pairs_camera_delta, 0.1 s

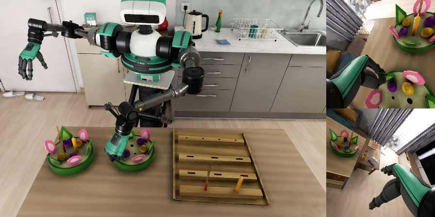R -611 -177 1101, -3 80 60, -26 57 -78, 96, tips 15 -12 123, 21 106 124, 4 106 125, -13 107 122, -28 104 102. L -183 190 934, 10 60 79, 61 -67 43, 3, tips 16 -34 125, 24 -51 126, 7 -53 126, -10 -42 57, -22 -41 52. Base. Camera 1630, 3 -80 -60

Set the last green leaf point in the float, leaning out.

R: position x=+0 y=+0 z=+0 | L: position x=-1 y=+2 z=+1 rotation rx=+0.1 ry=-0.2 rz=-0.2 grip=+9 thumb thumb_x=+0 thumb_y=+5 thumb_z=-1 index index_x=+1 index_y=-10 index_z=+0 middle middle_x=+0 middle_y=-8 middle_z=-1 ring ring_x=+0 ring_y=+1 ring_z=+0 little little_x=+1 little_y=+0 little_z=+0 | base forward=+0 left=+0 turn_left=+0.0
